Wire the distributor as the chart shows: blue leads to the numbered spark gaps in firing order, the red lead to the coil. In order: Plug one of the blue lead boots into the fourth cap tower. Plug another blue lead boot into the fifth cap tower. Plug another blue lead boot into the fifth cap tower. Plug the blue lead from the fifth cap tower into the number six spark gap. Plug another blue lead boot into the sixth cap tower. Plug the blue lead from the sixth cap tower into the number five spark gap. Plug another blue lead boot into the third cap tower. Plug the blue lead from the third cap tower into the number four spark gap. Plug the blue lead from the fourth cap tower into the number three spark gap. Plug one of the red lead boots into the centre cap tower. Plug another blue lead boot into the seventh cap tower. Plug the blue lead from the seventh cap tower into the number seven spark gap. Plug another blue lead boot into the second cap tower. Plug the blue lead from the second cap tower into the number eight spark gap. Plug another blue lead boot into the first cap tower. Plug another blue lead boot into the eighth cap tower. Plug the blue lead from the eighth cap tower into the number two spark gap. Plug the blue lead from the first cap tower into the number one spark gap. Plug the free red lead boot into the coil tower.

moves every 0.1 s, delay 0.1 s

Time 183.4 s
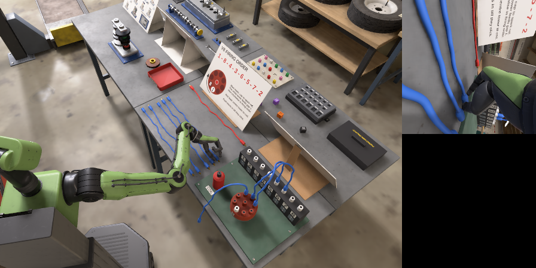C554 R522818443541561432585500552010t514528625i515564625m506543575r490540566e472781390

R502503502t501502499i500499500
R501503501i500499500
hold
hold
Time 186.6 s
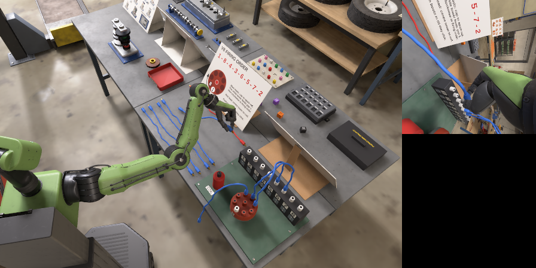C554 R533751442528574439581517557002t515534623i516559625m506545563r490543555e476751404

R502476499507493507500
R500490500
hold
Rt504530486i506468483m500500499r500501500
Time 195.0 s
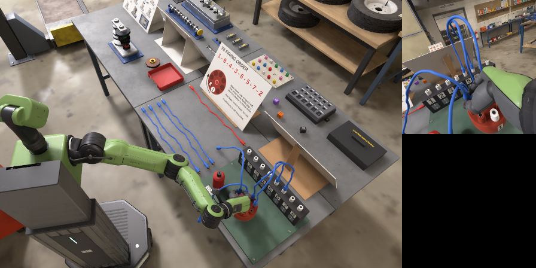C554 R542780377508564576599500489004t517534624i516560625m506546562r490544556e475767400

Rt501517494i503481493
hold
hold
hold
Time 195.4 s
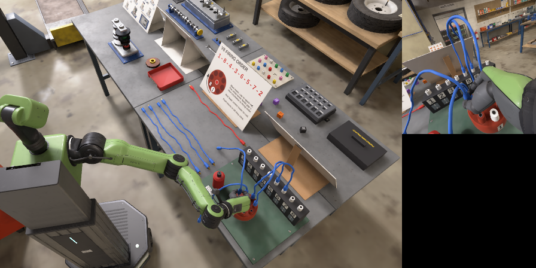C554 R542780377508564576599500489004t516534624i516560625m506546562r490544556e475767400

hold
hold
hold
hold
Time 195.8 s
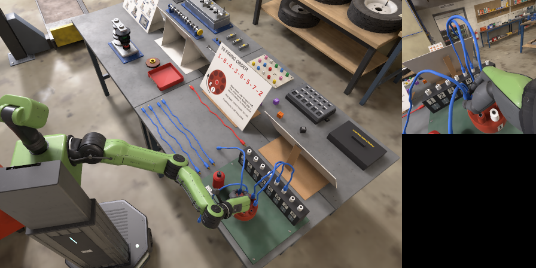C554 R542780377508564576599500489004t516534624i516560625m506546562r490544556e475767400

R500501501
R501503502500499500500
R501505502
R501505501
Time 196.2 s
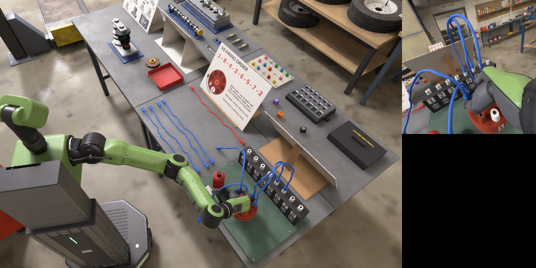C554 R542781378508564576599500490004t516534624i516560625m506546562r490544556e475767400

R500505501
R500505500
R500505500
R500504500
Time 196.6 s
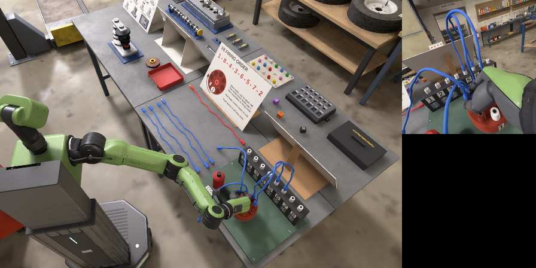C554 R542783378508564576599500490004t516534624i516560625m506546562r490544556e474768400

R498503501
R497502500500499500500
R497502500
R498502500t500520492i504477490r500499500
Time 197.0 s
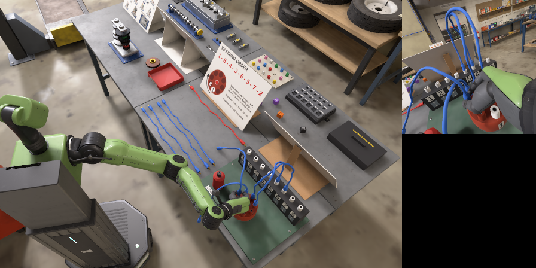C554 R542784378507564576600500491004t516534624i516560625m506546562r490544556e474769400

R498502500t501524489i505473487
Rt502528487i504469484
Rt503532484i501467481
Rt506535482i505464478
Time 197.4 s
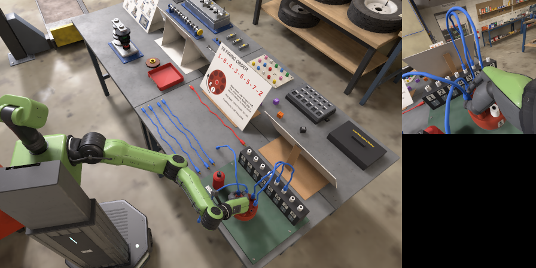C554 R541784378507564576600500491003t514534623i518559625m506546562r490543556e474769400

Rt507537480i507463477
hold
hold
hold
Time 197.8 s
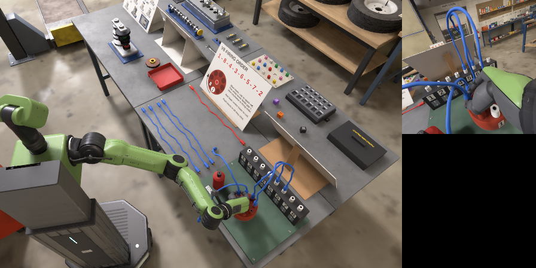C554 R541784378507564576600500491002t514535623i516559625m506546562r490543556e474769400

hold
hold
hold
hold
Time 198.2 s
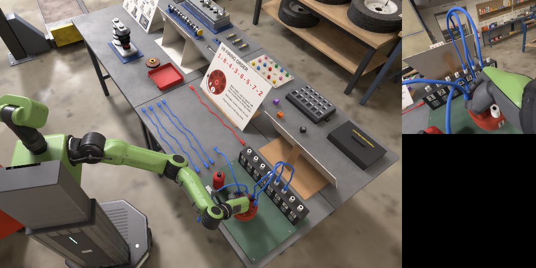C554 R541784378507564576600500491002t514535623i516559625m506546562r490543556e474769400

R500503500
R500504500
Rt508536480
R500505499
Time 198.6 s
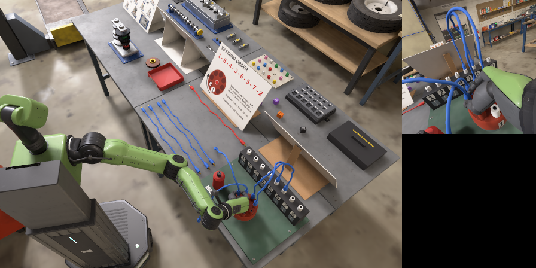C554 R541784378507564576600499491002t514535623i516559625m506546562r490543556e474769400

R500507499
R500507499
hold
R500504500
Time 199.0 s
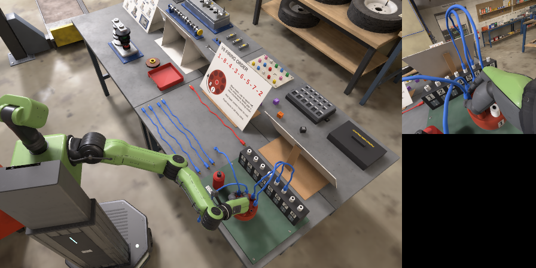C554 R541785378507564576600499491002t515535623i516560625m506546562r490543556e474769400

hold
hold
hold
hold
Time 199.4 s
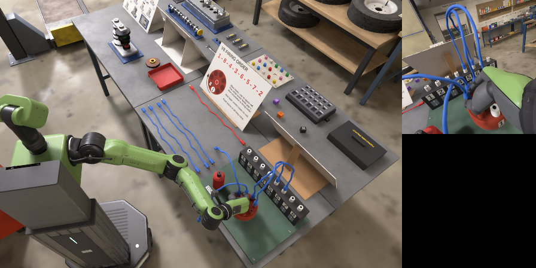C554 R541785378507564576600499491002t516535623i516560625m506546562r490543556e474769400

hold
R499506499
R498508499
R498510500500499501500
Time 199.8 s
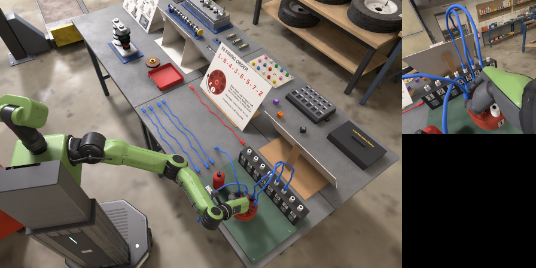C554 R541786378508564576600499491002t516536623i516560625m506546562r490543556e474770400

R498512500t506534482
R498513499t504534482i508460477
R498514499
R497512500
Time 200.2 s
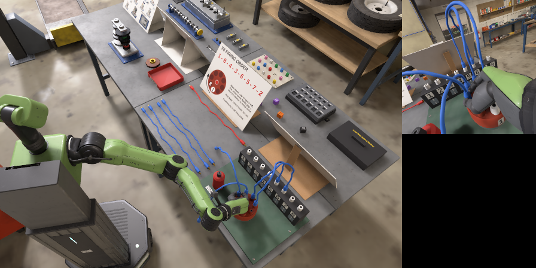C554 R541787378507564576600499492001t517538622i516562625m506546562r490543556e474770400

R497512500
hold
R498512499
hold
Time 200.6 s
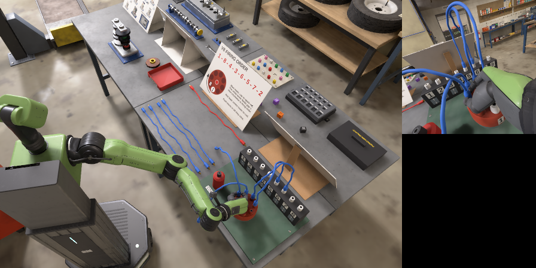C554 R540787378508564576600498492000t517540622i517564626m506546562r490543556e474770400

hold
hold
R501507500500500501500t502523489i505465484
R503502500t500508497i501487497
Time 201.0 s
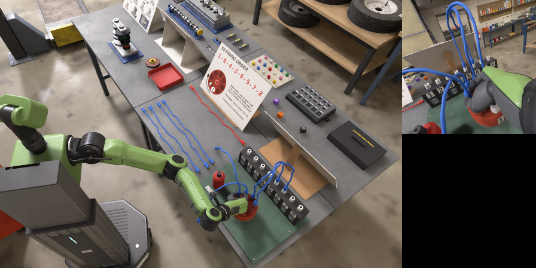C554 R540787378508564576600498492000t517540622i517564626m506546562r490543556e474770401

R504502499500501501500t500499500i500501500
Rt501499499i500503500
R503502500t501500499i500505500
R503499498500501500500t500499499i500505500
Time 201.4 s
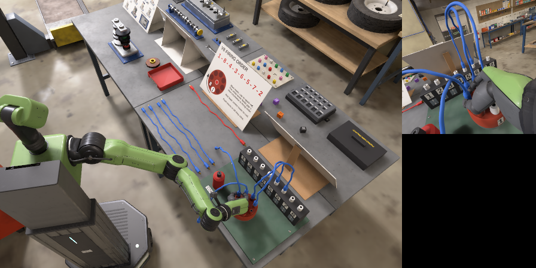C554 R541787378508564576600498491005t518536622i517566626m506546562r490543556e474770401

R500489490500506500500
R498476482500510500500t499501499
R496460477498512499500i500501500
R495449478496511498500t499497501i499499500m500499503r500499503
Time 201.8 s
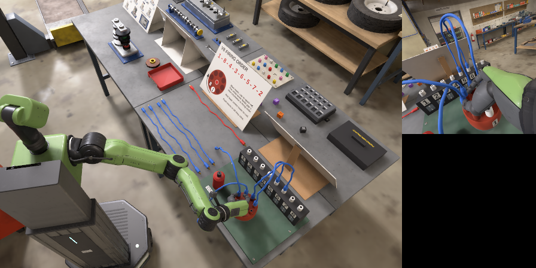C554 R541781373515564575598498481008t517535621i517570626m506546562r490543556e474769400

R497441491494505496500t499494502i499498500m500499506r500499505
R500438506492499495500t498491503i499499500m500498510r500498509
R503437519490494495500r500498507
R505440526489493496500t499495501i499501500m500499504r500499505
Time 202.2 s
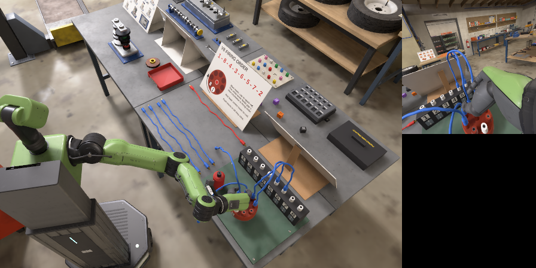C554 R541753372523571566597489479014t515527624i516568626m506543572r490540564e477758399

R507442532487492496500m500500502
R508446536485493496500t500499500
R506451533482496498500
R503458526480499499500
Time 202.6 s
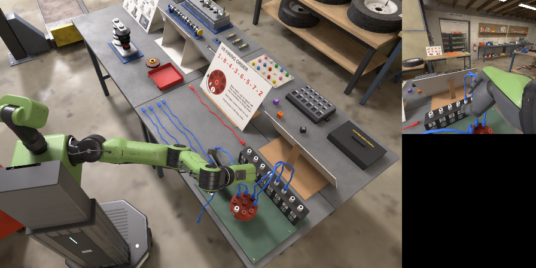C554 R544733383520582554598482490016t515525624i515569626m506543573r490540566e479749401

R500469512481502499500
R498481500485504500500
R499491496492503500500
hold
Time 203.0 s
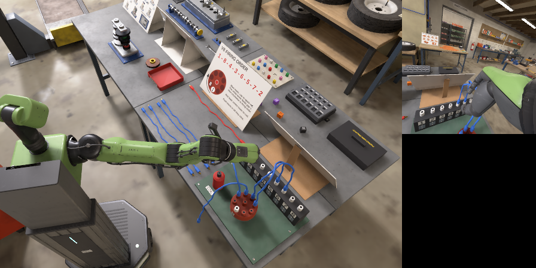C554 R544722387521593531598480492016t515525624i515569626m506543574r490540566e479743399

hold
R499500500500500500500
hold
B500500499
B500500492
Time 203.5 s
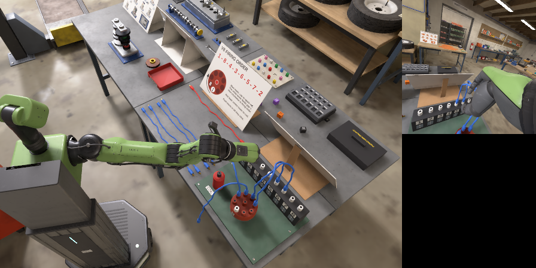C554 R544722386521593531598480492016t515525624i515569626m506543574r490540566e479742398

B501500479
R500500498 B502500464
B503500450
R500501498 B503500438
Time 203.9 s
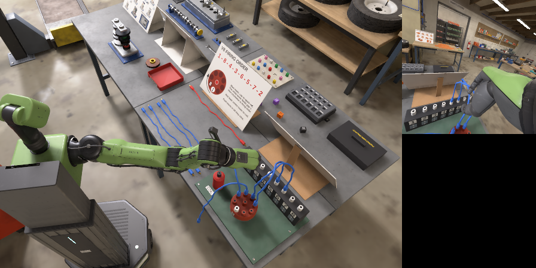C554 R544722377523593529597480487016t515525624i515569626m506543574r490540566e479742392

B503500430
R499500498 B503500426
B504500424
B504500426
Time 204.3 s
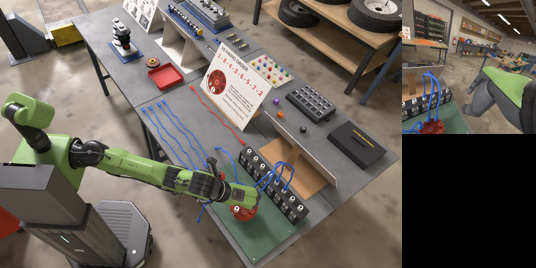C554 R539723341528593524593480468016t515525624i515569626m506543574r490540566e479742369

B503500431
R500499501 B502500440
B502500451
R500499501 B502500465
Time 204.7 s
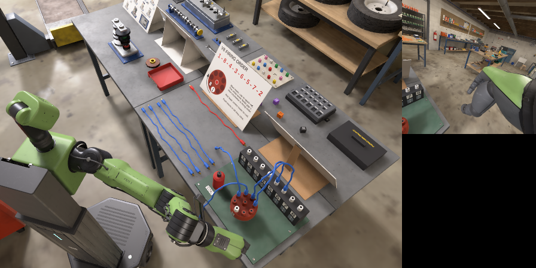C554 R527723307533593518584480450016t515525624i515569626m506543574r490540566e474742346

R501499502 B501500480
R501499502
R501499502
hold
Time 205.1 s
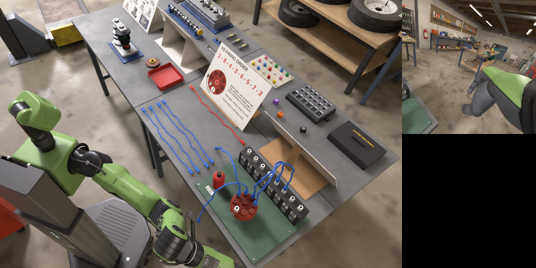C554 R522722296534593516581480445016t515525624i515569626m506543574r490540566e471742338

hold
hold
hold
R504492503494502506500
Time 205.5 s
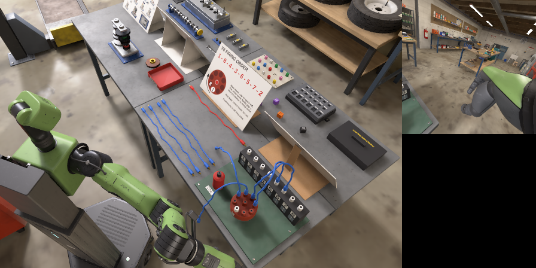C554 R522722296534593516581480445016t515525624i515569626m506543574r490540566e471742338

R510485509488503511500
R522480529485501513500
R532482548486498512500
R538487561486496511500
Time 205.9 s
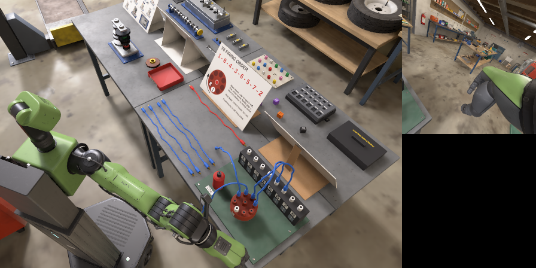C554 R529716306517598498583484447016t515525624i515569626m506543574r490540566e472735341

R536492565487495508500
R532496566488495505500
R528500567488494504500
R526504568488494502500
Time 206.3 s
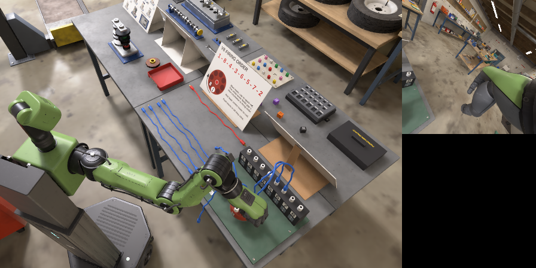C554 R542714329509598482588484455016t515525624i515569626m506543574r490540566e477732350

R523508569488493501500
R519512569489493500500
R515516569490493499500
R511520568491492498500
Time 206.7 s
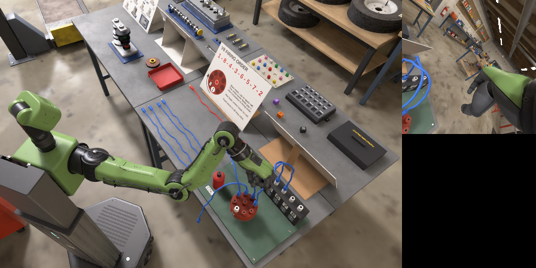C554 R551718358510594466592478467016t515525624i515569626m506543574r490540566e483735363

R508524568493491498500
R504527566494491498500
R500530565495491497500
R496533563497490497500
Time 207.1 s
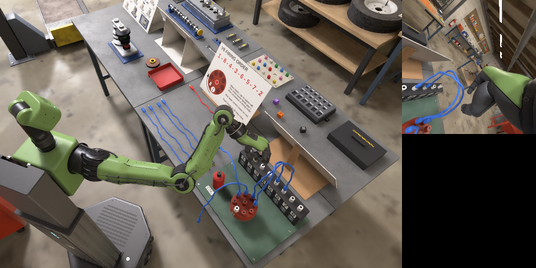C554 R554730388519588457594472483016t515525624i515569626m506543574r490540566e485745376

R492535561498490498500
R488537559500490499500
R485538557501490499500
R482540555502491500500
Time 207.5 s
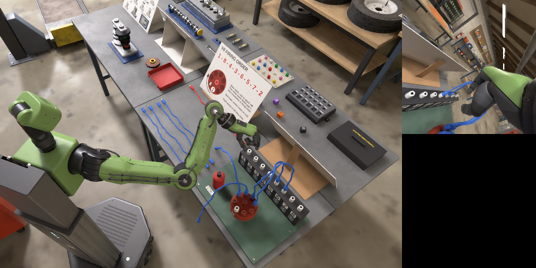C554 R550743410526587458595469495016t515525624i515569626m506543574r490540566e485754382

R478541553503491500500
R475542550505491501500
R473544547506490502500
R471545545507491503500
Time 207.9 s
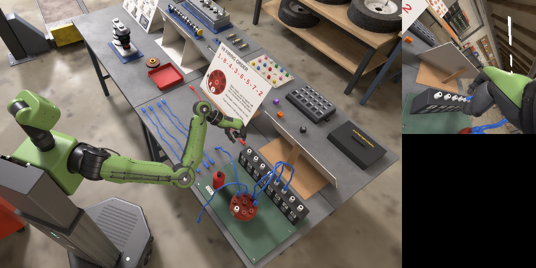C554 R541761432531589466595469506016t515525624i515569626m506543574r490540566e482766389

R468547542508491504500
R466548538508492505500
R465550533507493506500
R467552525505495506500
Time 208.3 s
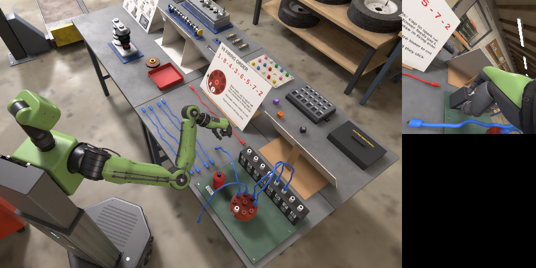C554 R527781449530593479595473515016t515525624i515569626m506543574r490540566e476780393

R472552516503496506500
R485545507502498504500
R496537502
R501522500501500501500
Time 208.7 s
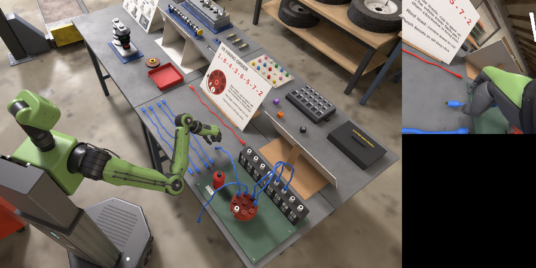C554 R518801454524596485596478518016t515525624i515569626m506543574r490540566e469791392

hold
hold
hold
hold
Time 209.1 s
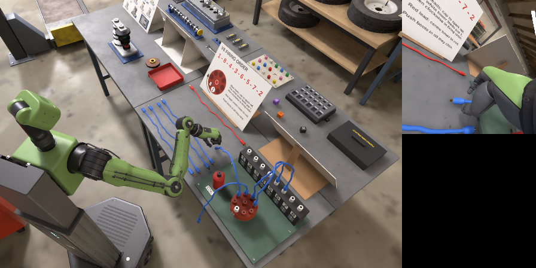C554 R518805454524596485596479518016t515525624i515569626m506543574r490540566e468793390

hold
hold
hold
R500500499
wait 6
R502505501e500506503
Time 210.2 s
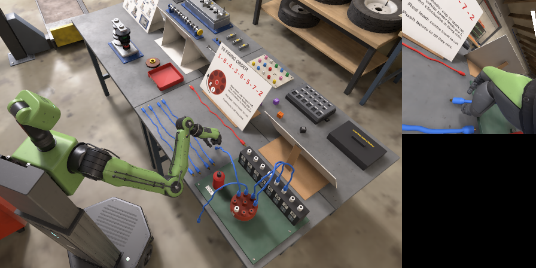C554 R519805454524596485596479518016t515525624i515569626m506543574r490540566e468793390

R503511502499499501500
R504516503499499502500
R504516503499499502500
R503516502
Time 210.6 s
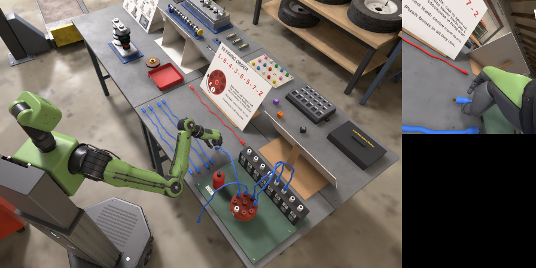C554 R520810455522596484596481519016t515525624i515569626m506543574r490540566e467795390

R502513501500499501500
R501507501
hold
hold
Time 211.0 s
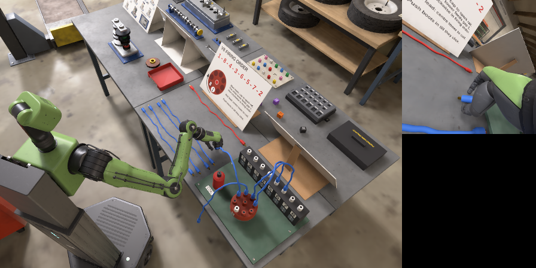C554 R521814455521596484596482520016t515525624i515569626m506543574r490540566e466796390

Rt500501500i500498500
hold
Rt500504500i500494500
Rt500505500i500493500
Ri501493500
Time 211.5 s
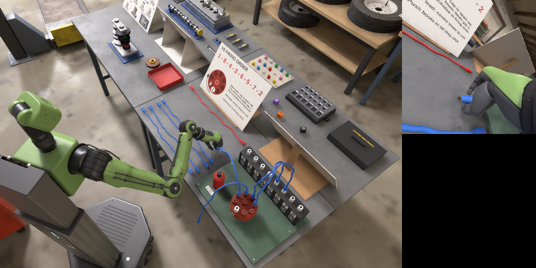C554 R521814455521596484596482520014t515526624i515567626m506543574r490540566e466796390

Rt500504500i501493499
Rt500504500i501493500
Rt500502500i500497500
Rt501515495i502485494m500500499r500500499
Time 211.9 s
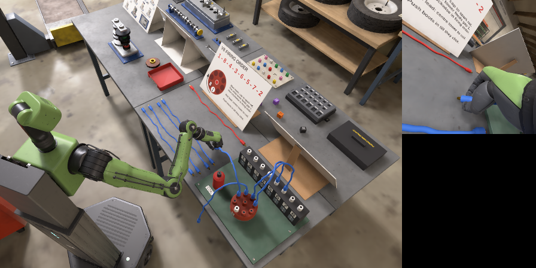C554 R521814455521596484596482520006t515530625i516560626m506543574r490540566e466796390

Rt503530487i506470484m500500497r500500497
Rt505540479i509461475
Ri508463476m500500497r500500497
Rt506540479i509462476m500500497r500500497
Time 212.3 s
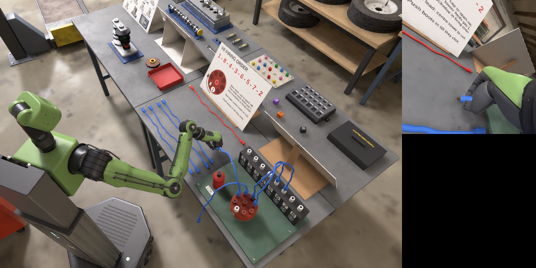C554 R521814455521596484596482520003t515532624i516557625m506543571r490540564e466796390

Rm500500497
Rm500500497r500500497
R500498500
R500486499498500500500m500500497r500501497
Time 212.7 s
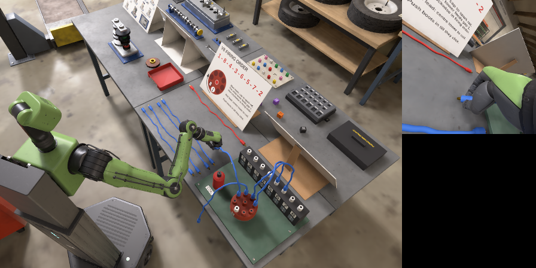C554 R521814455521596484596482520003t515533624i516557625m507544568r490540560e466796390

R502470497497500499500
R510456494496500496500m500500497r500501498
R517449490496500494500
R523446487495499492500
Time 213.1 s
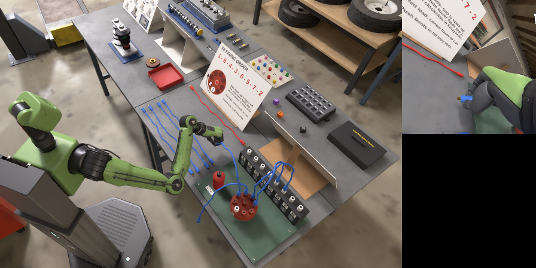C554 R523801453525595480596479521003t515533624i516557625m507544564r490542557e469792393

R525446485495499492500m500501499r500501499
R528449483495500492500
R530451480494500493500
R534457475492501494500
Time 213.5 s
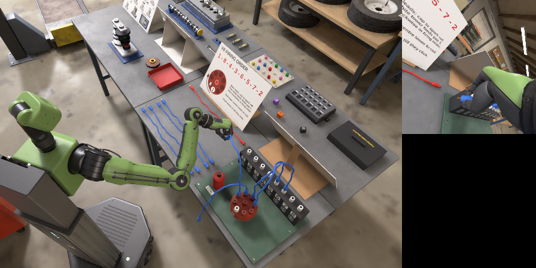C554 R535779447535590474593471523003t515533624i516557625m507545563r490543556e476782393

R537463471491501495500
R541472467489501498500
R543480463488501500500
R544490461487501502500
